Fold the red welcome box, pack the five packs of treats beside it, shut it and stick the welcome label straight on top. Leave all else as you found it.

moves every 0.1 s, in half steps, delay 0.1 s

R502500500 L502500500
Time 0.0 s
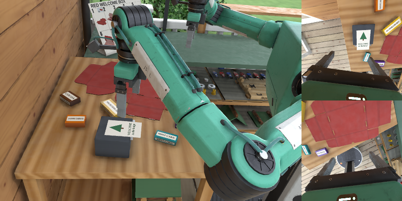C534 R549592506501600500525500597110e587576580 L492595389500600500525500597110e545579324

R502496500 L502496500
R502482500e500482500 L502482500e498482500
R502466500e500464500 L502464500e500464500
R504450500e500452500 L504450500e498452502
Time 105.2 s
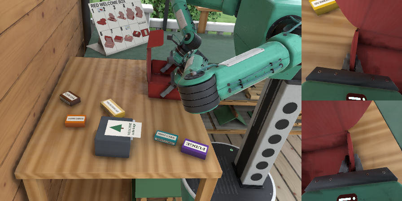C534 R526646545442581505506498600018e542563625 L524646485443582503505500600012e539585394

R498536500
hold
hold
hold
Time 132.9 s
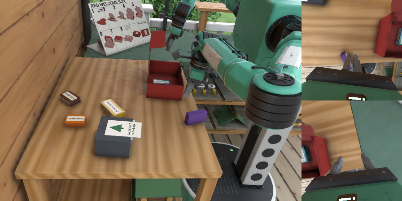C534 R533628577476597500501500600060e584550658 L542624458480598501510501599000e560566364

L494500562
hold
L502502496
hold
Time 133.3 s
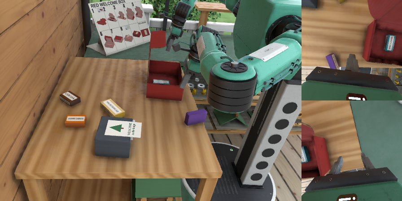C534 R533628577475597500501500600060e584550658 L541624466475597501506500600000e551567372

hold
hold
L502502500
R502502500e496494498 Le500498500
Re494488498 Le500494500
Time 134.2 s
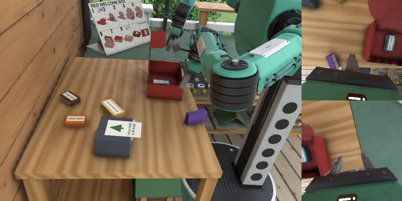C534 R533628577476597500501500600060e582545657 L541624466475597502506500600000e552565372

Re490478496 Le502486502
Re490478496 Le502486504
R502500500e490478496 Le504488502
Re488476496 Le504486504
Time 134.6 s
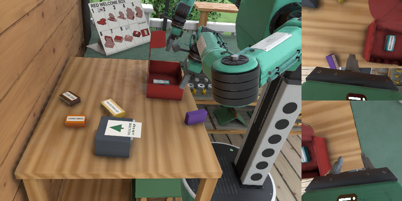C534 R533628577475597500501500600060e580541656 L541624466475597502506500600000e552562372

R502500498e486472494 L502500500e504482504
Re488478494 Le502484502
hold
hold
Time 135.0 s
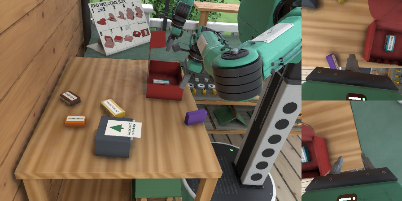C534 R533628577475597500501500600060e577537655 L541624466475597502506500600000e553559373

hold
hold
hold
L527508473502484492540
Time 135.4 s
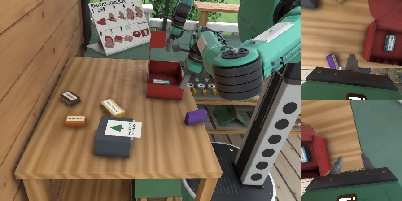C534 R533628577475597500501500600060e578537655 L541624465476597502506500600000e553559373

R502500500 L551514447502466482540
L564518432503458478540
L564518434503460476533
L562518434503460474500e573490446
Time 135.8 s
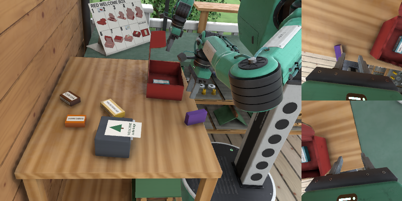C534 R533628577475597500501500600060e578537655 L552627454489599499480499598056e565560362

L559516441503462474500e571484450
L537512461502474482500
L516506486
hold
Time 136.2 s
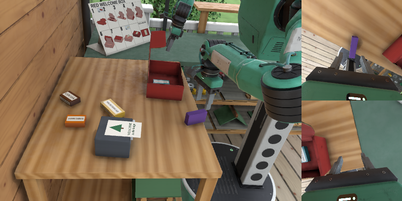C534 R533628577475597501501500600060e578536655 L560629445502600500462501593056e575558356

hold
L502538500494496514495
L502572502489492526492
L502576502489492530500
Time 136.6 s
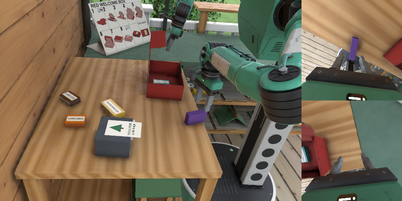C534 R533628577475597501501500600060e577536655 L560636446494600496460501591048e573563358

L500560502491496526500
L502548500493498522500
L502540502492500518500
L502524500
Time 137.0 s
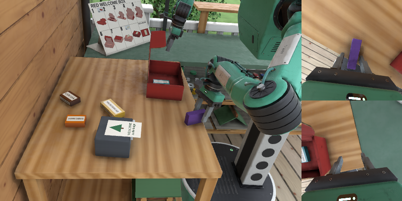C534 R533628577475597501501500600060e577536655 L560647446478597489457500590048e572573361

L502510500498500504497
L502502500500500502500
L502500500500500500460
L502500500500500500460
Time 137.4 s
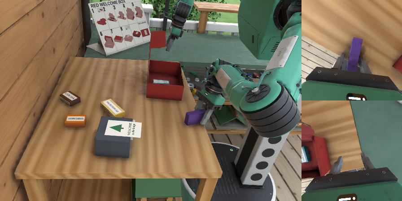C534 R533628577475597501501500600060e577536655 L560648446476597489458500591025e571574362

L502502500500500500475
hold
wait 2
L500494500e494488496
L482462498504500496500
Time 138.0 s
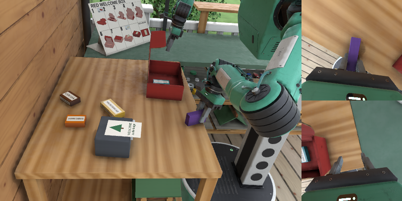C534 R533628577475597501501500600060e577536655 L560647446477597489458500591024e571573362

L466432501506500490500
L474444501
L490476500
hold
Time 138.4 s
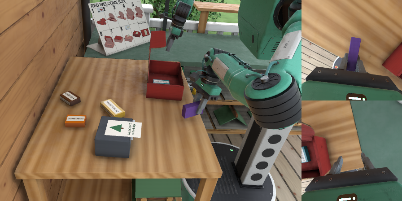C534 R533628577475597501501500600060e577536655 L555638446481598491458500591023e571566360

hold
L496454514498504490500
L489414532496510482500e443458531
L472424569498524492500e417468554
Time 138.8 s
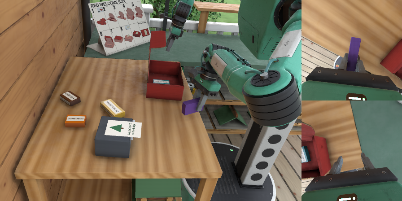C534 R533628577475597501501500600060e577536655 L553627450487599490462504593023e565562362

L454464599504538506500e412492574
L447488615506546508500e412506588
L447496619504544502500e414504600
L457500625502534500500e417508612
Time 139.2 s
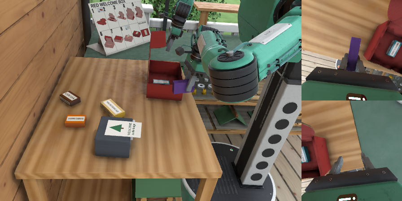C534 R533628577475597501501500600060e577536655 L543624471483598497489501599023e547562380

L469502629502524502500e425512622
L485502630500514504500
L495502628500506506500
L501502630502502508500
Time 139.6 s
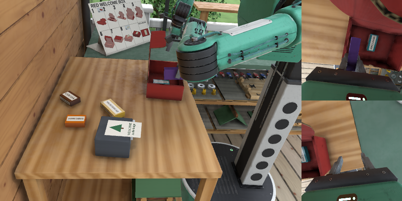C534 R533628577475597501501500600060e577536655 L538624497481598499500501600023e533565407

L501502630502500510500e467514637
L499504630502500508500e477510637
L493512622500500508500e487508626
L474540591500500506500e498518586
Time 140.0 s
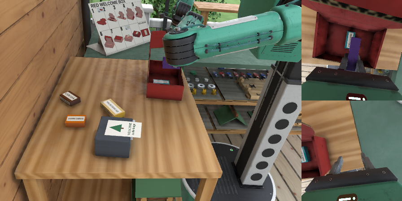C534 R533628578475597501501500600060e577536655 L537626524476597499500501600023e527568435

L453568553e507528544
L456584519502500502500e510536512
L474582503e512538500
L490568496e510530496
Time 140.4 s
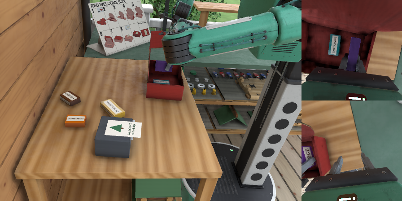C534 R533628577476597501501500600060e577536655 L530641532475597499500501600023e529574441

L496550496502500502514
L500528496500500502510
hold
L502500498500500500500
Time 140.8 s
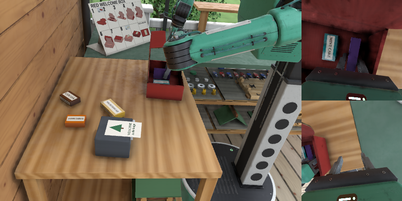C534 R533628578475597500501500600060e578536655 L529647532474597500500501600033e530577441

L502500498
hold
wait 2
L514450498
L530400491
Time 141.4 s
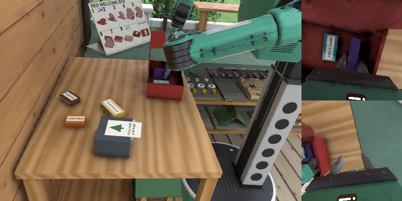C534 R533628578476597500501500600060e577536655 L531641531474597500500500600033e530576441

L543386473e484448480
L549408449e487454460
L534444413e496470424
L515478382500500498500e507480384
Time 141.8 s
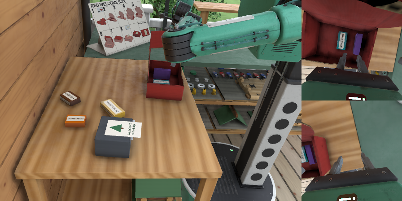C534 R533628578475597500501500600060e577536655 L538625522474596500501500600033e527567432

L503498366e519482363
L503500364
L501500366498500498500
L497500366498504498511
